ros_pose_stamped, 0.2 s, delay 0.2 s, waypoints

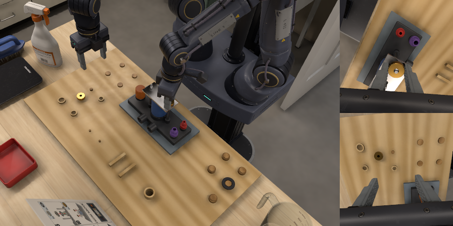R 470 -217 188, 1 0 -100, -100 -1 -1, 69. L 379 56 162, 0 0 -100, 90 43 0, 29. Base. Camera 873 507 1014, -44 -39 -81, -73 68 6
right_pose: {position: {x: 0.4696, y: -0.2171, z: 0.1882}, orientation: {x: -0.710, y: 0.704, z: -0.002, w: 0.003}}
right_gripper: {position: 0.0685}
left_pose: {position: {x: 0.3785, y: 0.0559, z: 0.1622}, orientation: {x: 0.532, y: 0.847, z: -0.002, w: 0.000}}
left_gripper: {position: 0.0287}
base: {forward: 0.0000, left: 0.0000, turn_left: 0.000}

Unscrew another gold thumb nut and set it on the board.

right_pose: {position: {x: 0.4702, y: -0.2171, z: 0.1874}, orientation: {x: -0.711, y: 0.703, z: 0.000, w: 0.003}}
left_pose: {position: {x: 0.3791, y: 0.0545, z: 0.1620}, orientation: {x: 0.081, y: 0.997, z: -0.001, w: 0.000}}
left_gripper: {position: 0.0001}
base: {forward: 0.0008, left: 0.0000, turn_left: 0.000}
